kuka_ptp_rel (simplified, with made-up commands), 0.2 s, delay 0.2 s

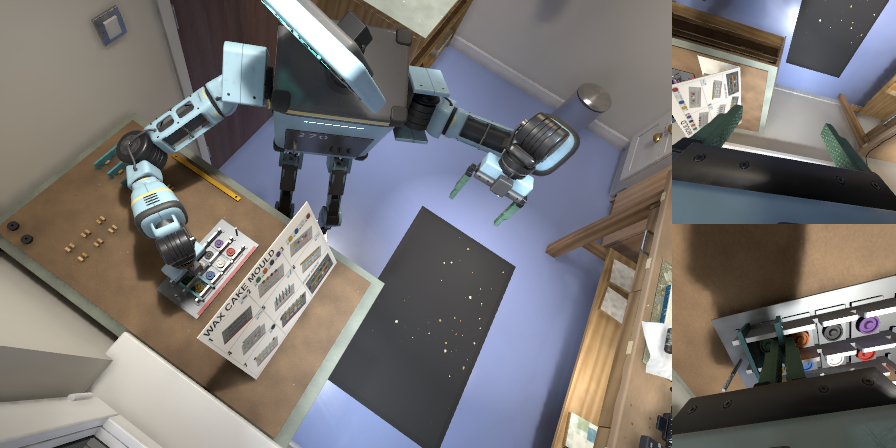R joints 70 55 -48 98 -112 99 156, 492 -371 895, 0 -1 -100, -84 54 0, 7. L joints 126 62 -54 109 -72 115 -156, 402 325 1279, 29 -17 -94, 51 86 0, 110. Torso joints 454. Base. Camera 783 -131 1974, -40 16 -90, -1 98 18

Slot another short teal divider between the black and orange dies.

R: PTP_REL {A1 0.46, A2 0.31, A3 0.24, A4 0.45, A5 0.49, A6 0.66, A7 -0.34}
R: GRIP(18.1)
